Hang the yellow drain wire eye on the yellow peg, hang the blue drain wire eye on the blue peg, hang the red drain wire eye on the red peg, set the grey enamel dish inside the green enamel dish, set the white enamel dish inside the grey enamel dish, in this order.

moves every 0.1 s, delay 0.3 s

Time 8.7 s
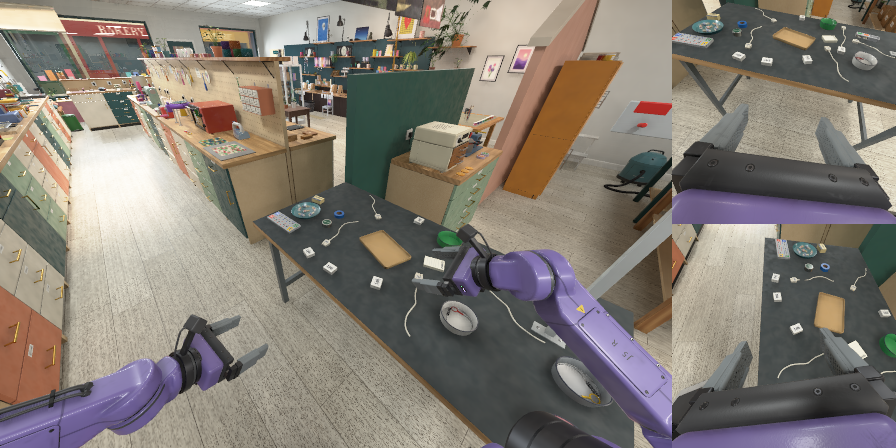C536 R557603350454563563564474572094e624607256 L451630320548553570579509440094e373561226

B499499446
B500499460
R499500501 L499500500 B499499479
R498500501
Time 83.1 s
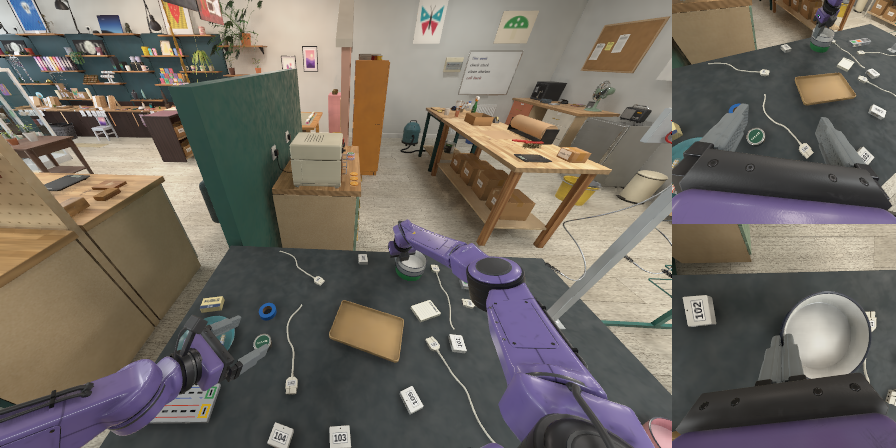C536 R565668421511593535599486507005e580588326 L451631320548553570579509440094e373562229

hold
R500495499
R500487497
R499476496500500500514
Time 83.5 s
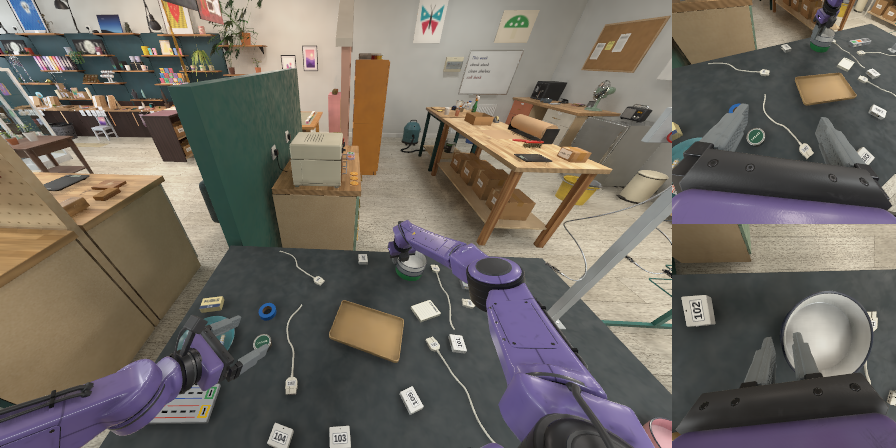C536 R565669421511593535599486507027e580588325 L451631320548553570579509440094e373562228

R498466494
R496459488
R494455480
R492455472
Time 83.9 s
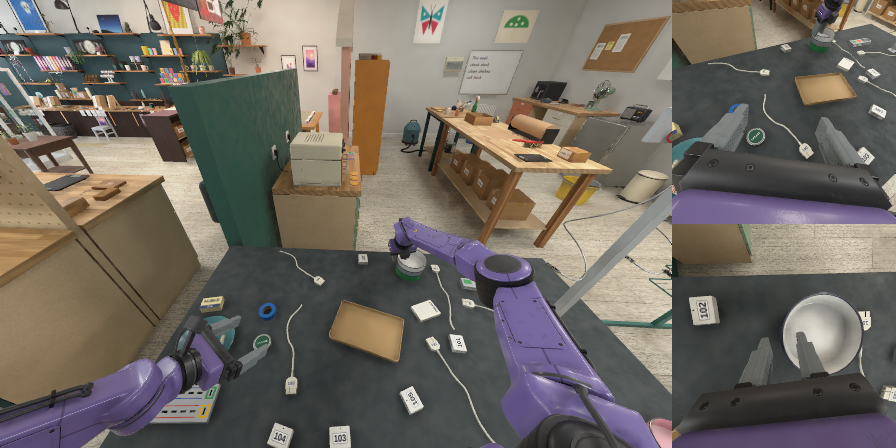C536 R565663420511593535599486507041e583586325 L451631320548553570579509440094e373562228

R490459466
R490466466
R490473469
R493481477
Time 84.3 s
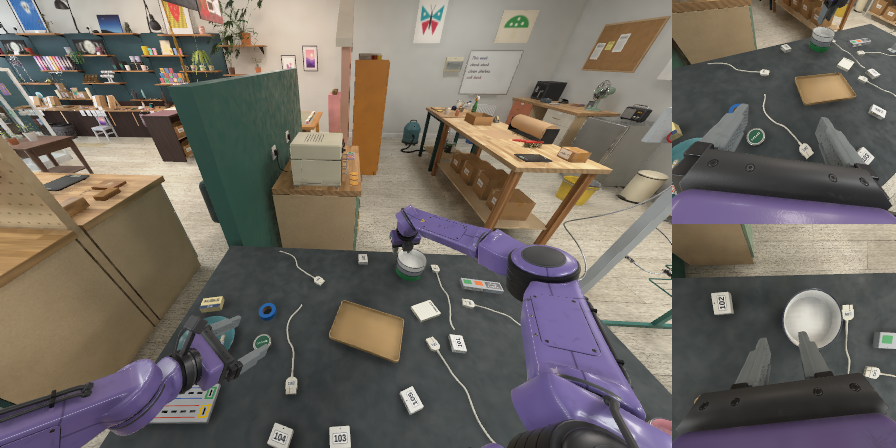C536 R563647412511593536599486507041e593576321 L451631320548553570579509440094e373562229

hold
R499498495
hold
hold
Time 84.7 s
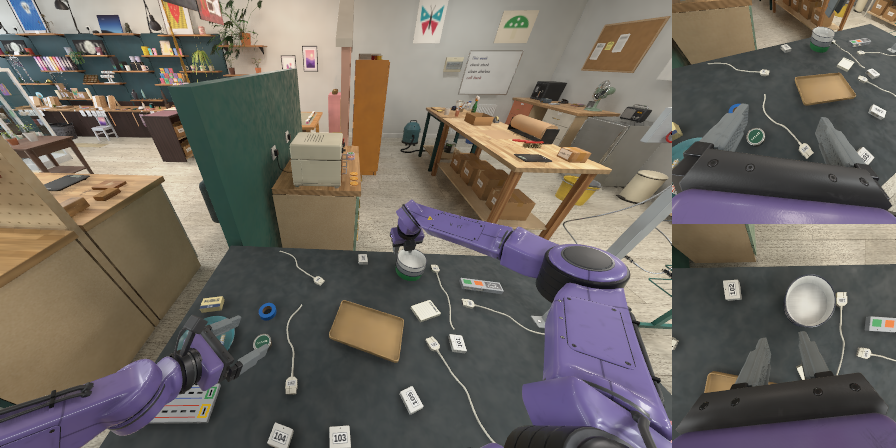C536 R560637402511593536599486507041e601571316 L451631320548553570579509440094e373562229

hold
hold
hold
hold
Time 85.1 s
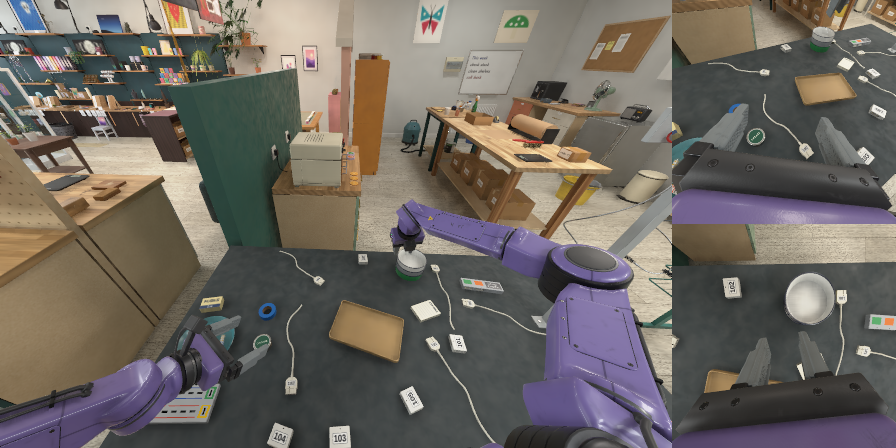C536 R560637401511593535599486507041e602571315 L451631320548553570579509440094e373562228

hold
hold
hold
hold
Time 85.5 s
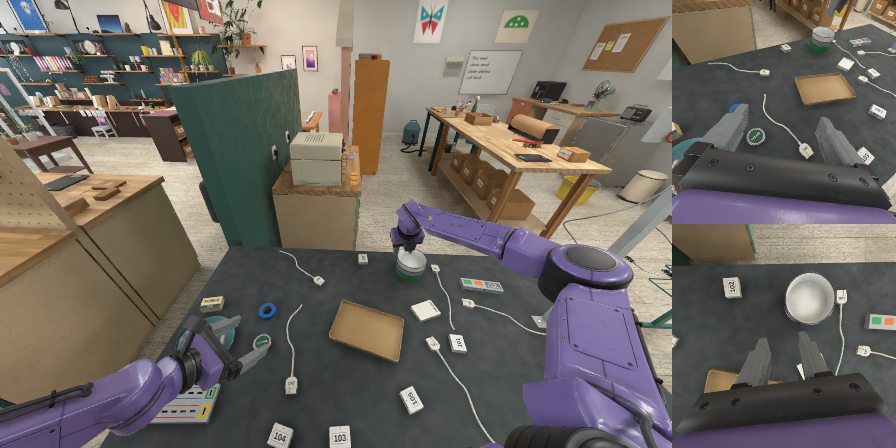C536 R560637401511593535599486507041e602571315 L451631320548553570579509440094e373562229

hold
hold
hold
hold
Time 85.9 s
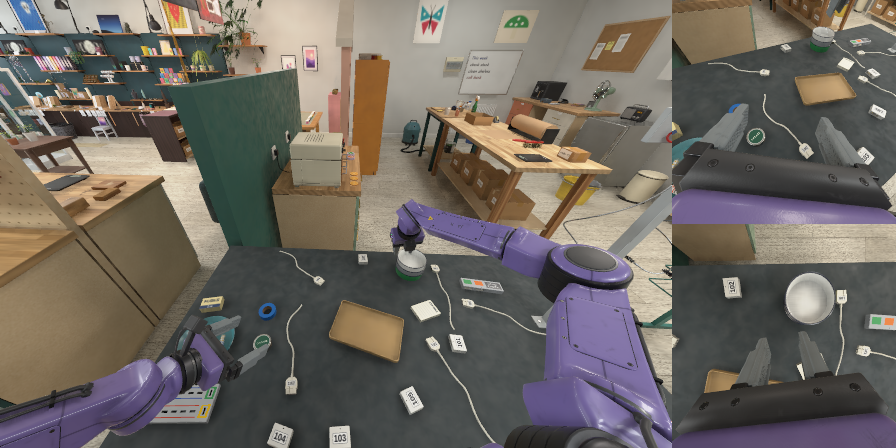C536 R560637401511593535599486507041e602571315 L451631320548553570579509440094e373562229

done
